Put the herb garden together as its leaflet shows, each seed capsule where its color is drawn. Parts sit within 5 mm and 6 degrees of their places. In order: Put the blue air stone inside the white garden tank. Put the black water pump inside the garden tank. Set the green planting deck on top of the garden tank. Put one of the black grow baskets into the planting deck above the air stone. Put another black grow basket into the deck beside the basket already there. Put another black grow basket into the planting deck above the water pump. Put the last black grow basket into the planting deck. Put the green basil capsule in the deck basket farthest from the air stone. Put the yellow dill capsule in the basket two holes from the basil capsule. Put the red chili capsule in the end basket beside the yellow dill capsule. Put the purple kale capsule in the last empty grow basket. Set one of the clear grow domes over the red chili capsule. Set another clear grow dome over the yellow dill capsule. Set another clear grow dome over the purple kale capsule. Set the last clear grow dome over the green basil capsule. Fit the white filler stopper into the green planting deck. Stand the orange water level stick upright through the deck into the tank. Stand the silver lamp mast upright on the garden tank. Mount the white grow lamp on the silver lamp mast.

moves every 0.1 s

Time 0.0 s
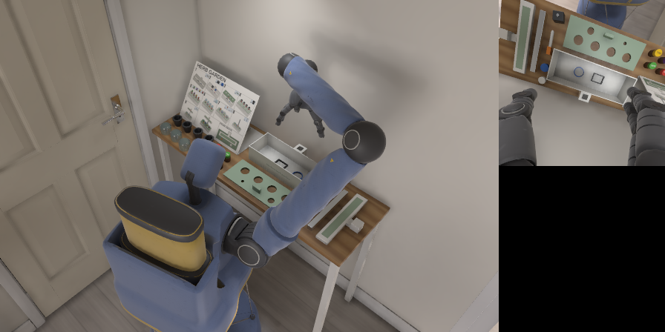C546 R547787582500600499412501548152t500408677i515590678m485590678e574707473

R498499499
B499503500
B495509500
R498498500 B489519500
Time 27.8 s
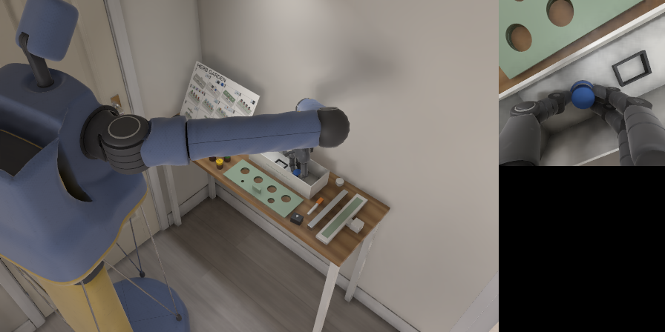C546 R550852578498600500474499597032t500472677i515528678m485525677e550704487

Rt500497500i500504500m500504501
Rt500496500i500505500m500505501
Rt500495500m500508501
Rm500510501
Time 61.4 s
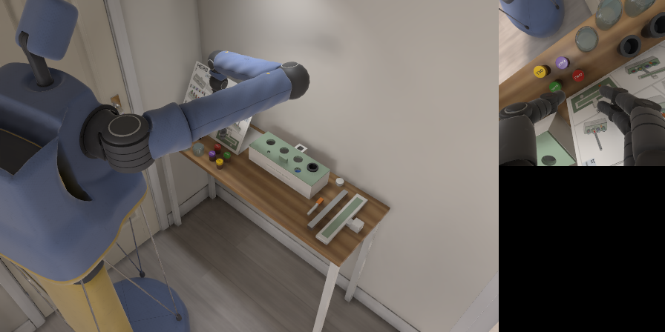C546 R461828625500600500483500599058t500459676i515539678m485539678e526705547

R453514530501508500500e468518539
R454510532501509500500e465516539
R457514530500509500500e466519534
R461514529501508500500e467516531
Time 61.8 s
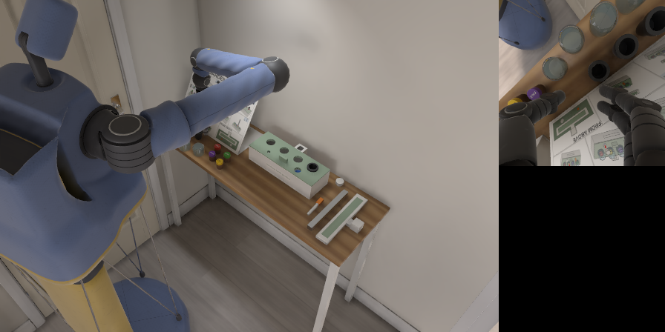C546 R442835638500600499496501600058t500459676i515539678m485539678e512712564

R470512523501507500500
R481510513501505500500
R491505506501503500500
R497502502
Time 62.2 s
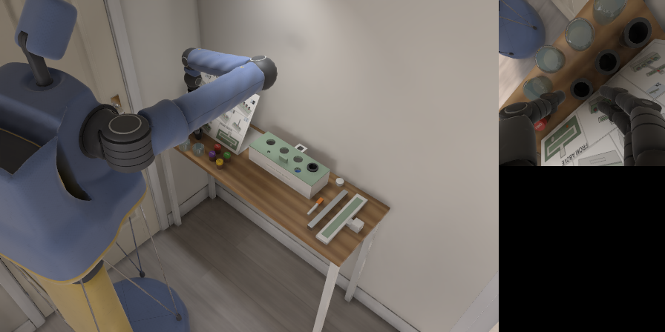C546 R434839645500600500503500600058t500459676i515539678m485539678e504716571

R498500500
hold
R498499500500501500500
R499499500
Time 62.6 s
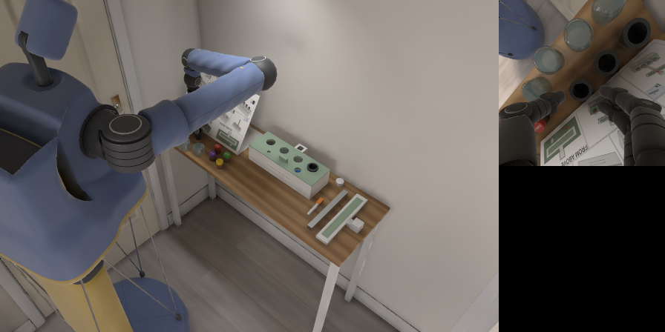C546 R433840645500600500504500600058t500459676i515539678m485539678e503716572

hold
hold
hold
R498506497500499500500
R497513495t500504500i500496500m500496500
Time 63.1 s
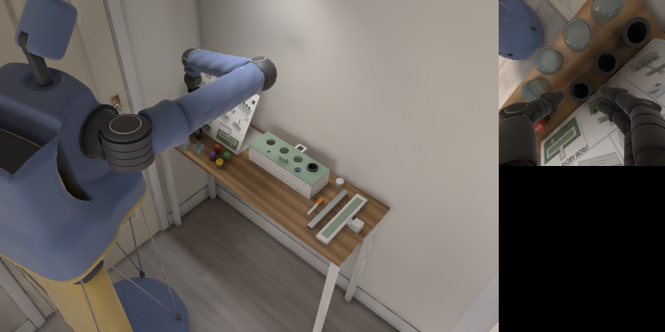C546 R433841645500600500504500600058t500459676i515539678m485539678e503717571

R497517496t500505500i500495500m500495500
R498515499
R499509500t500505500i500495500m500495500
Rt500505500i500495500m500495500
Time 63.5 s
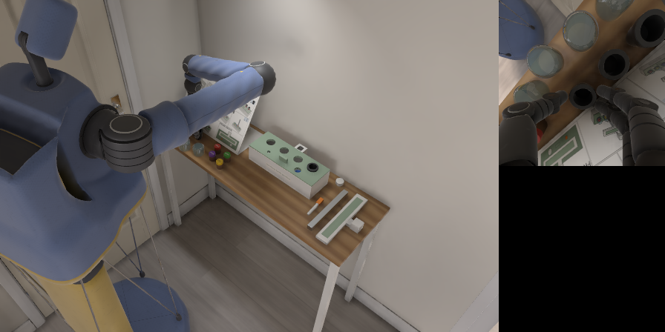C546 R433847644500600500504500600048t500464676i515535678m485535678e503721571

Rt500505500i500495500m500495500
Rt500499500i500499500m500495500
Rt500501500i500499500m500499500
Rt500505499i500497499m500498499
R499498499t500509498i500494499m500497499
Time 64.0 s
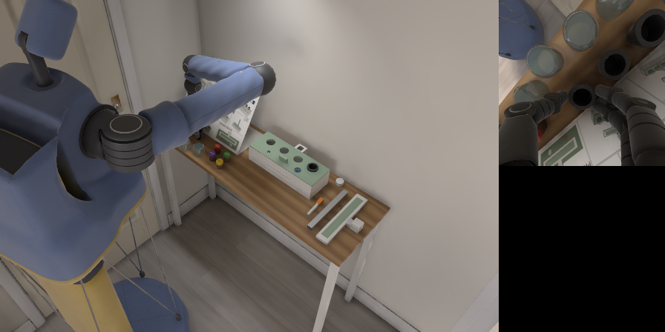C546 R433847644500600500504500600044t500466677i515532678m485531678e503721571

R500492499500499500500t500509498m500495499
R502485497i500493499m500494499
R513479489500497500500t500508498e515485489
R525476479500495500500i500493498e525481480
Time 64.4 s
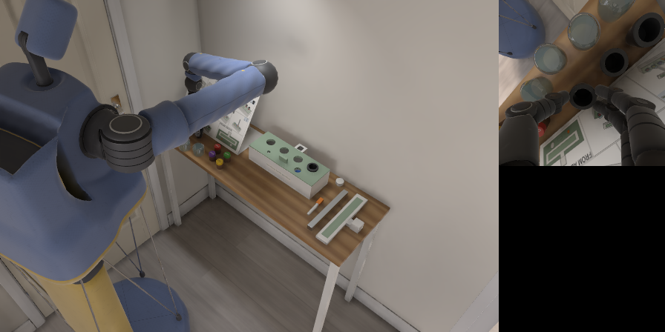C546 R435842642500600500501500600042t500467676i515532678m485531678e506718569

R535475473500494500500e532481472
R539477470500494500500e534484467
R542478471500495500500e534484464
R542479472500495500500e531474465
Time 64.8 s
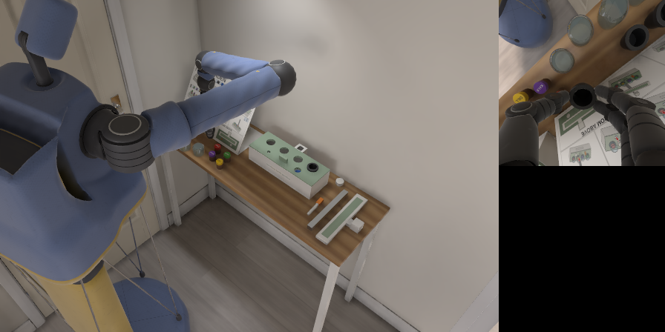C546 R452833630500600501493499600041t500467676i515532678m485531678e520710555

R543480472499495499500e528467467
R544479473499495499500e525472465
R546480473499495500500e527481459
R546482473499495500500e527488456
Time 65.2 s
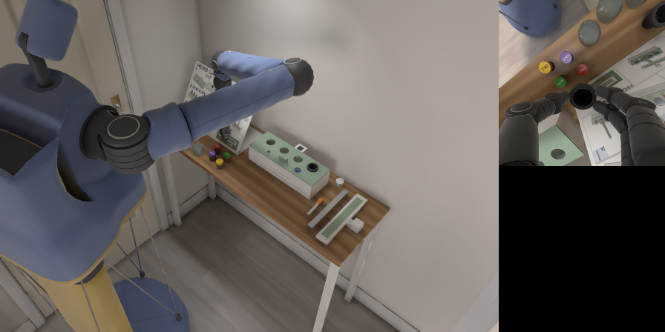C546 R470825618500600501486499599041t500467676i515532678m485531678e532698538

R547482475500495500500e522488459
R547484475499495500500e522489457
R548483476499495500500e519488458
R548485476500495499500
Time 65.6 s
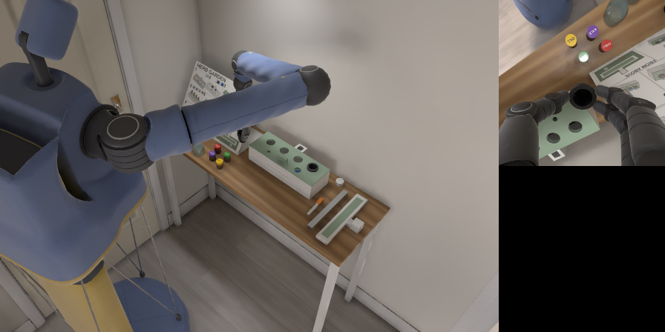C546 R491818607499600500478500598041t500467676i515532678m485531678e541692520

R548485477500495499500
R549487477499495499500e514495460
R550488478499495499500e511495464
R550489480500495499500e509496466
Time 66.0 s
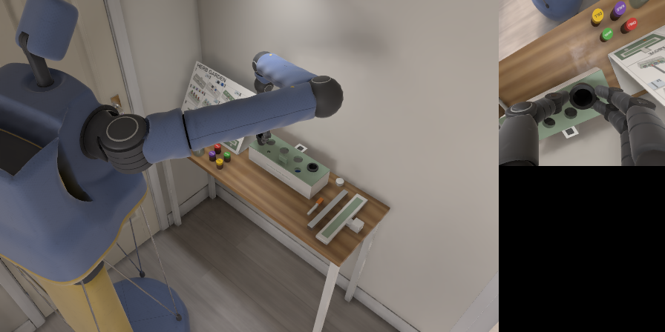C546 R512813598500600500471500596041t500467676i515532678m485531678e546690502

R550491480500495499500e508496466
R551493481500495500500e507499468
R552498481500494500500e506503471
R551503483500494499500e504504479
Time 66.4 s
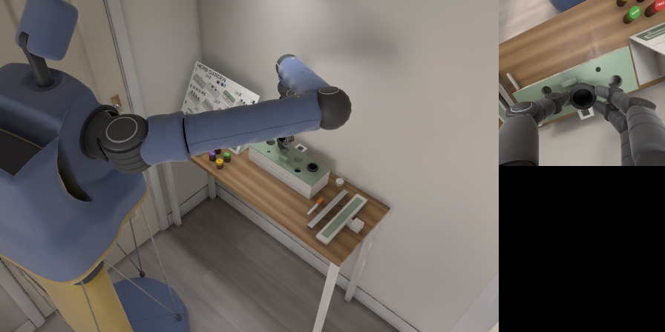C546 R534811589499600501463499593041t500467676i515532678m485531678e549689487

R543513486500495499500e503508486
R533519490500495499500e502511493
R519519494e501510499
R507513498500498499500e500507503
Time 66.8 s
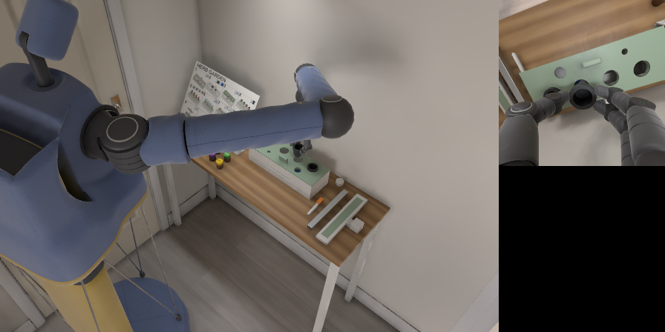C546 R549818585499600500457500590041t500467676i515532678m485531678e550691483

R500506500
hold
R498499499
hold
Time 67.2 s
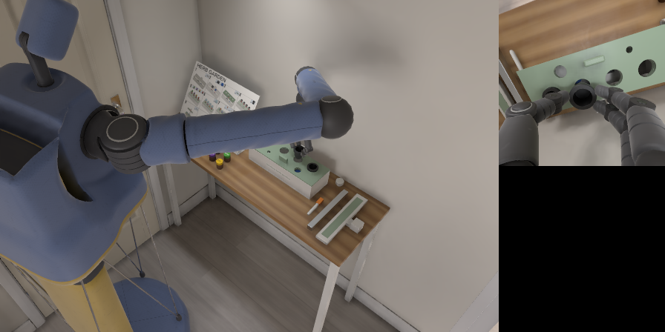C546 R549821585500600500456500590041t500467676i515532678m485531678e550692484

hold
hold
R498506501500500499500
R498513501
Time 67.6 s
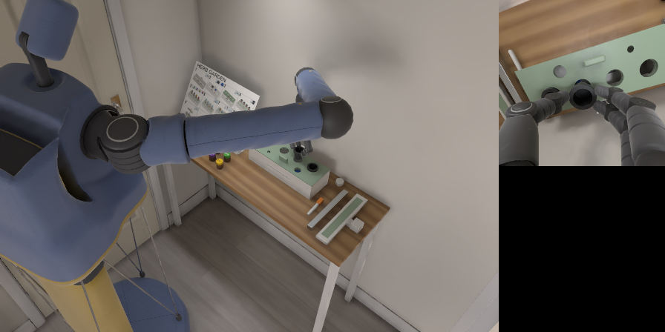C546 R549823585500600500456500590041t500467676i515532678m485531678e550693484

R499520500
R499522500
R499520499
R499515500501500499500
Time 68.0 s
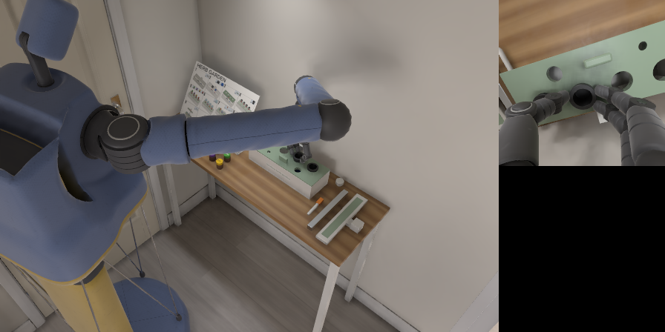C546 R549832585500600500456500590041t500467676i515532678m485531678e550697487

R499507499
R498501499
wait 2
Rt500506499i500495499m500496499
Rt500502500i500498500m500498500
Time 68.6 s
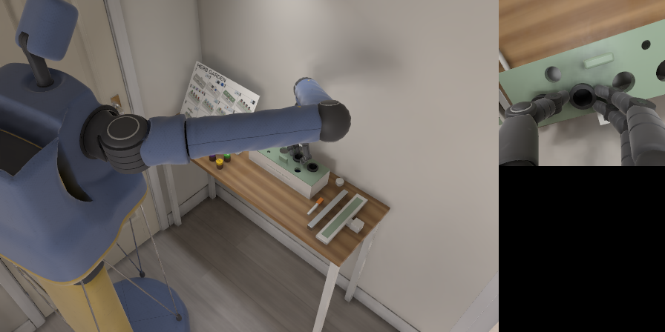C546 R549833585501600500456500590042t500467676i515531678m485531678e550698487

Rt500499500i500501500m500501500
Rt500498500i500502500m500502500
Rt500496500i500504500m500504500
Rt500495500i500505500m500505500
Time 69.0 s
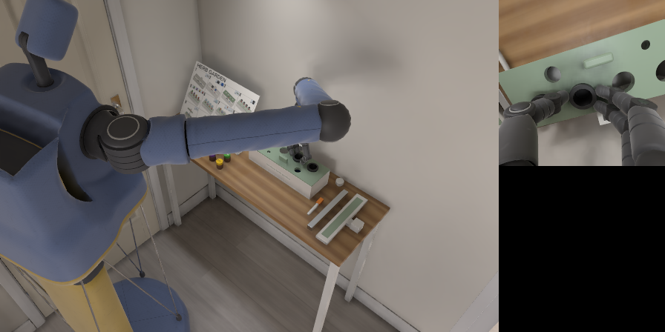C546 R549833585501600500456500590045t500466676i515534678m485533678e550698487

Rt500495500
R499500499t500495500i500504500m500504500
Ri500504500m500503500
Rt500496500m500503500
Rt500497501i500503501
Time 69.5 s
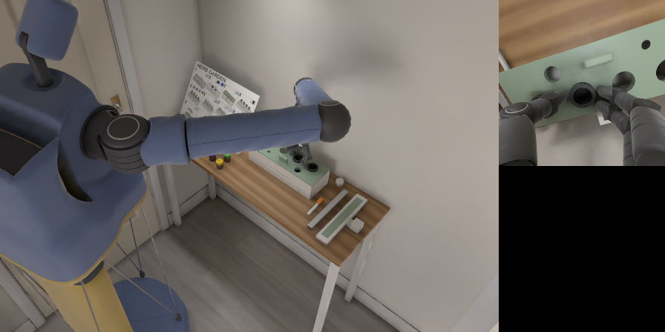C546 R549833585501600501456500590055t500461676i515538677m485538678e550698487

hold
R498498499t500496501i500504501m500505500
R498491499t500495501i500505501m500502500e500495500
R495483500500501500500
R483472504500504500500t500500501i500501500
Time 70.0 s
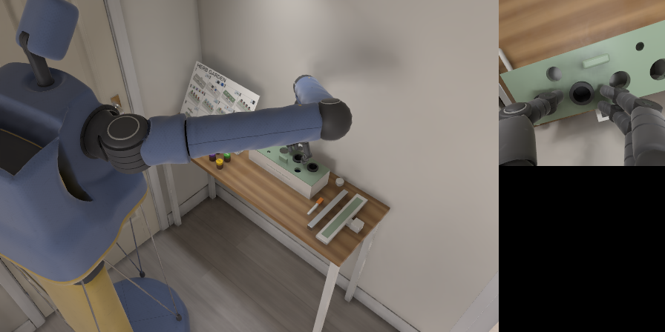C546 R548829585501600501457500590062t500456677i515542679m485540678e550696486

R469468508500506500500t500502500i500498500
R456473514500506500500e496491517
R449482518499506500500e495494525
R446490520499506501500e493499532
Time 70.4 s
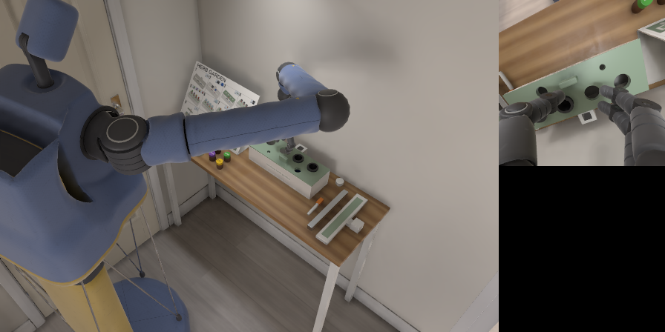C546 R527819593501600500467500594059t500458677i515540679m485540678e548692495

R446494521500506501500e493501531
R446499521500506501500e491503535
R446500521500506501500e490504536
R447501522500506500500e489505537
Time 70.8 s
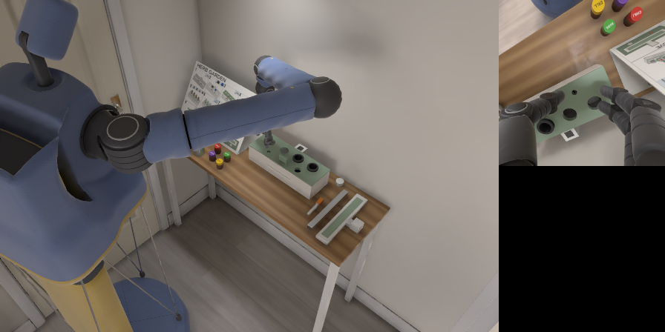C546 R508819601501600500474500597059t500458677i515540679m485540678e546692506

R446502523500505500500e487507539
R447504524500505501500e484508541
R448505524500506501500e481508543
R448505525500506500500e480510543
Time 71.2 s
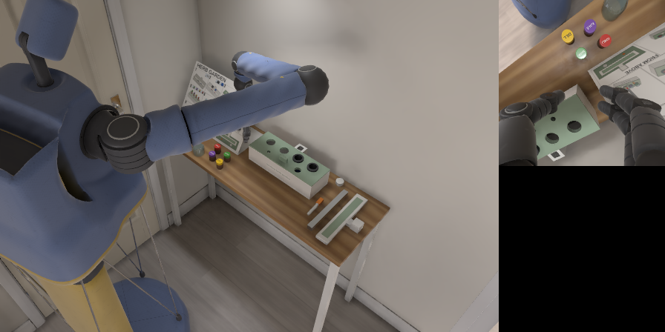C546 R487821612501600500483500598059t500458677i515540679m485540678e539694524

R448505526501505500500e479510541
R449508525500505501500e477512541
R449507526500506501500e474510542
R449507528500506500500
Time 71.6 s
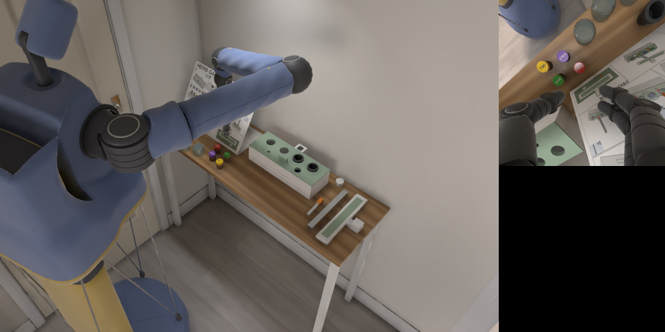C546 R466825624500600500491500600059t500458677i515540679m485540678e529697543

R450509527501505500500
R451508528501505500500
R452510528501506500500e467513538
R451511530500506500500e462513540
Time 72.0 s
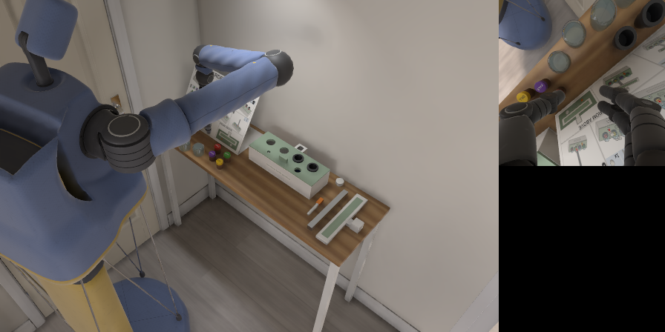C546 R446829636501600500499500600059t500458677i515540679m485540678e516703560

R452510531501506500500e462515537
R452511531501506500500e462516533
R454513530501506500500e461517531
R458514528501506500500e462518528
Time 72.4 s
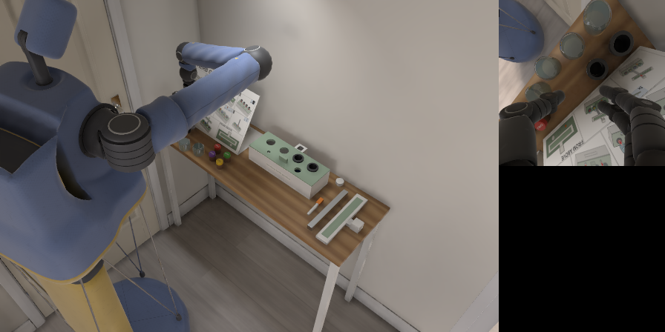C546 R427835650501600500508500600059t500458677i515540679m485540678e499709576

R464515525500505500500e465518523
R476510518501504500500e476512515
R486507510501503500500
R495505503
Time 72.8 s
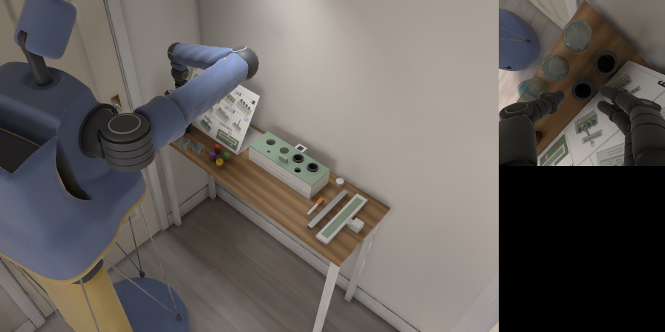C546 R419840657501600500513500599059t500458677i515540679m485540678e488714584

R498501500
R499500499
hold
R498499500500501500500
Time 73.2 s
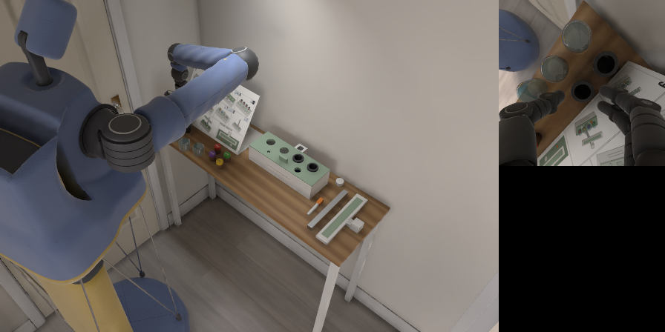C546 R418840657501600500513500599059t500458677i515540679m485540678e488714584

hold
hold
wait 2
R499506499
R500513499t500505500i500495500m500496501
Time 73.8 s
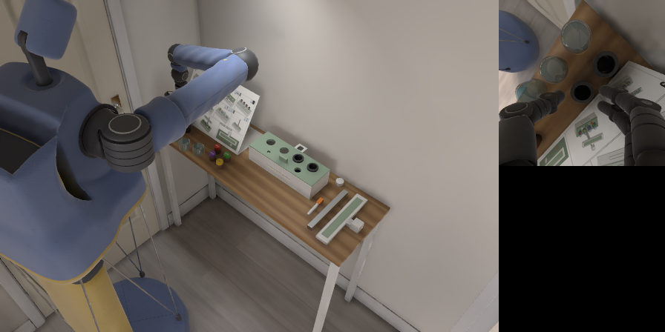C546 R418842657500600500514500599059t500458677i515540679m485540678e488715584

R500516499500500501500i500494500
R499514500t500506499m500495500
R499509499t500506500i500494500m500494500
Rt500505500i500494500m500494500
